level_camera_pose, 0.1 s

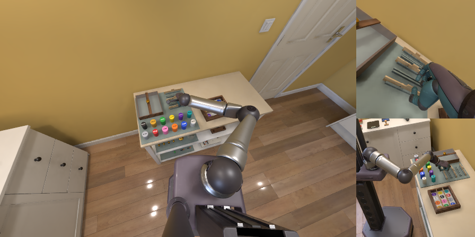R 4 757 601, -2 99 10, -18 -10 98, 8, tips 18 31 106, 18 64 108, 6 43 74, -10 40 66, -21 39 59. Base. Camera 812, 0 86 51, 100 0 0
R501689400498599510482490598008t500500500i500500500m500500500r500500500l500500500 B500500500

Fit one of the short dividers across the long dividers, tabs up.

R501692400498599510481490598003t500505500i501495500l499500499
